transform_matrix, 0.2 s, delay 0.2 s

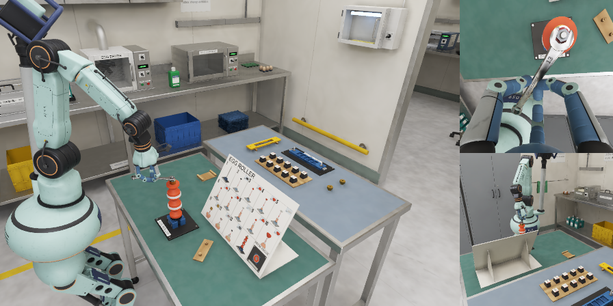R 254 -186 240, 12 10 -99, -58 -80 -15, 6, tips 0 -17 146, 6 6 142, -5 6 142. Base. Camera -50 -1179 902, 49 72 -48, 83 -56 1
matrix: 0.803 -0.584 0.120 0.254 -0.595 -0.798 0.101 -0.186 0.037 -0.152 -0.988 0.240; gripper: 0.006; thumb: 0.000 -0.017 0.146; index: 0.006 0.006 0.142; middle: -0.005 0.006 0.142
base: 0.000 0.000 0.000

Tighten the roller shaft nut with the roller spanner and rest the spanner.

matrix: 0.718 -0.683 0.132 0.260 -0.695 -0.715 0.083 -0.177 0.038 -0.151 -0.988 0.240; gripper: 0.008; thumb: 0.000 0.006 0.133; index: -0.013 -0.008 0.127; middle: 0.013 -0.008 0.127
